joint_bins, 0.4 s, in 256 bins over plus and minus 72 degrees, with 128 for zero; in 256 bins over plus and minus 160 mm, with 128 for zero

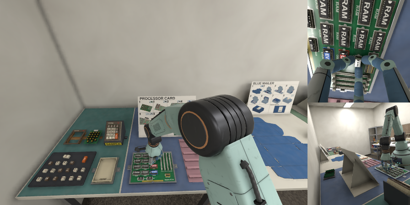R joints -23 31 103 -6 38 49, 436 193 29, -1 0 -100, 93 -38 -1, 17, tips 0 -17 146, 14 8 146, -14 8 146. Torso joints 246. Base. Camera 63 207 690, 83 -3 -56, -4 -100 0

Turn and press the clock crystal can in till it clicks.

128 128 128 128 129 121 28 128 128 128 128 128 128 128 128 128 128 128 128 128
